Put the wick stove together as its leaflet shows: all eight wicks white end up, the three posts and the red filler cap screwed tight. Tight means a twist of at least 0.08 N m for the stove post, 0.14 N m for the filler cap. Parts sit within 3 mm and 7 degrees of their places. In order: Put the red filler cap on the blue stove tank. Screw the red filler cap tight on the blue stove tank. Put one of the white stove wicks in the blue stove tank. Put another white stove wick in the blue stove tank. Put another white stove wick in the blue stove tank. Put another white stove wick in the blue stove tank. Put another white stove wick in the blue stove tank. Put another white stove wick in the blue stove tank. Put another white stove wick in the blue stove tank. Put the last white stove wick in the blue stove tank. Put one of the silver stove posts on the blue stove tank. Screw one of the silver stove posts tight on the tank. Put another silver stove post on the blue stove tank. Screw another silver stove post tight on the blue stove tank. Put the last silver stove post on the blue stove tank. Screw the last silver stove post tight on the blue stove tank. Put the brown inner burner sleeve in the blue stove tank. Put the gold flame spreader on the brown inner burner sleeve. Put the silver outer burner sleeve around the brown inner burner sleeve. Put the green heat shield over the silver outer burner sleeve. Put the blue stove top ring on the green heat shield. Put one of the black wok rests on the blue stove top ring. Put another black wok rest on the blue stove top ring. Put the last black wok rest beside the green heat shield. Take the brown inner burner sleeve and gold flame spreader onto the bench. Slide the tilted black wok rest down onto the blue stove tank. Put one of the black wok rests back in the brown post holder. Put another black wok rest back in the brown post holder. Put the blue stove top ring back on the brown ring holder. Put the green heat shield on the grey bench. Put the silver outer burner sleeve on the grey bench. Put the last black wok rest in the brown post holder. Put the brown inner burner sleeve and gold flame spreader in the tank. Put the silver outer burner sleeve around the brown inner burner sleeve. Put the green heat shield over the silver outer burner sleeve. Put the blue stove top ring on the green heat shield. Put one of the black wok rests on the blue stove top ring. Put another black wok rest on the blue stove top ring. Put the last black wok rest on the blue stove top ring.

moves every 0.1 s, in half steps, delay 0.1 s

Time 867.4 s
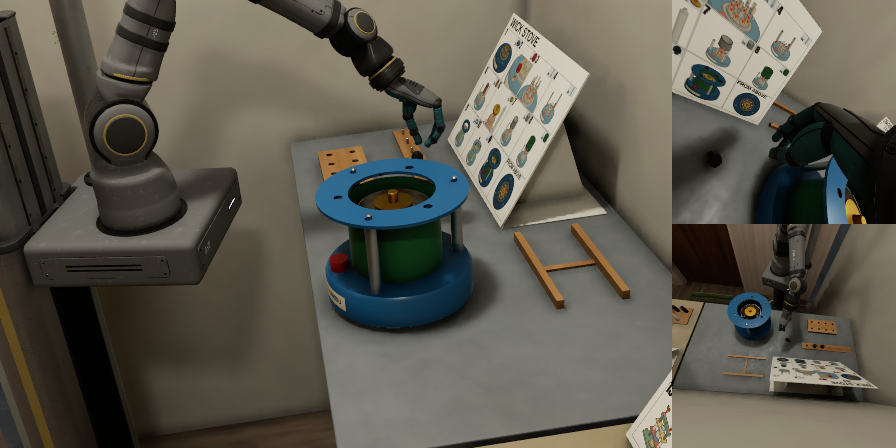C526 R525631595500600500594500465004t512530605i520548606m505546605e436546581

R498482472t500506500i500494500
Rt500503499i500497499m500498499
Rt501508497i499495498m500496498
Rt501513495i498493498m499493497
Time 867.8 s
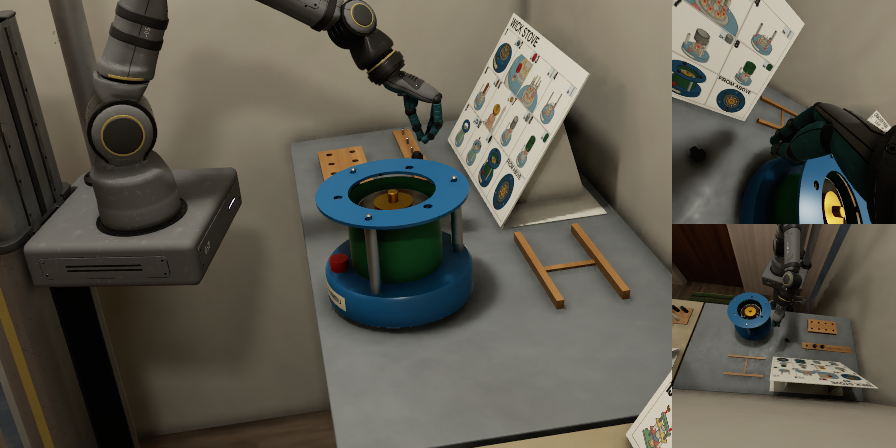C526 R525628589500600501593501463000t513535605i520543605m505543605e432544578

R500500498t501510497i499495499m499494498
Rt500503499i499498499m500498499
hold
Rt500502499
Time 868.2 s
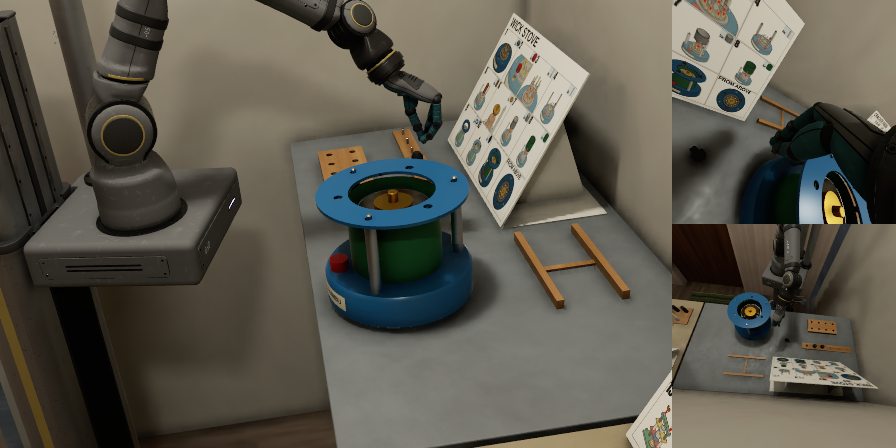C526 R525628589499600500593501463000t512536604i520541605m505541605e432544578

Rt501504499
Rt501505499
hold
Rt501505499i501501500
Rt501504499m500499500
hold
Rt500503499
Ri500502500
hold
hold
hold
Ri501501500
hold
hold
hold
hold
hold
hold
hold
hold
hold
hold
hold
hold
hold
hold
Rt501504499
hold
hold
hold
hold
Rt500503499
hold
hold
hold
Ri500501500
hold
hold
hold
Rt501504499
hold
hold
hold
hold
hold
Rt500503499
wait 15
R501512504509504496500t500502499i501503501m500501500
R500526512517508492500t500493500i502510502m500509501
